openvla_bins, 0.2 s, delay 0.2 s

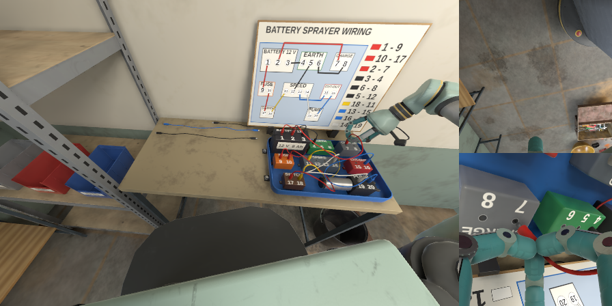R 485 -56 624, -48 49 73, -86 -43 -28, 1, tips 0 -8 131, 9 4 133, -8 4 133. L -411 91 189, 0 64 77, 98 -13 11, 142, tips 0 82 147, 71 -41 147, -71 -41 147. Base. Head -10 50. Camera 529, 0 -64 -77

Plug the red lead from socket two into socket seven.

129 129 129 128 128 128 0 128 128 128 127 127 128 128 128 128 128 128 128 128 128 128 255 128 128 128 128 128 128 128 128 128 128 128 128 128 128
